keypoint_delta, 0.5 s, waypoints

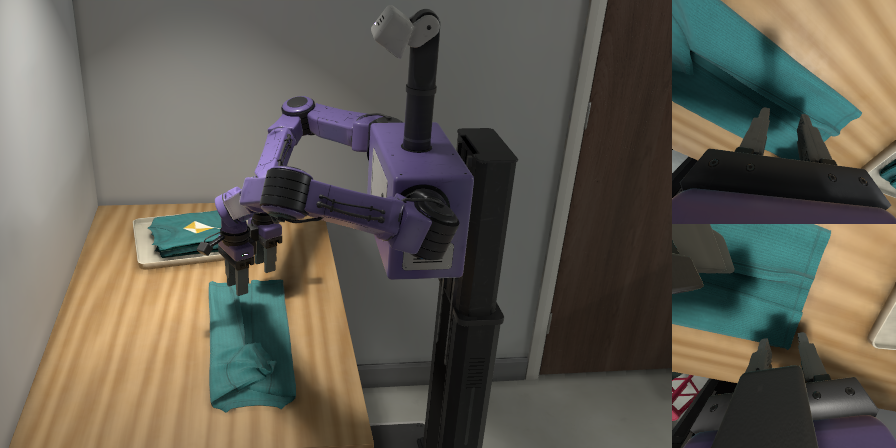R -154 990 1706, 0 100 0, -55 0 83, 40. L -211 988 1592, 0 100 -1, -55 1 84, 40. Base. Camera 1069, 1 46 89, 100 -3 0

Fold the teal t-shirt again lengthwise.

R519533500474500492526499511 L442535596525501510472501491 B500500500
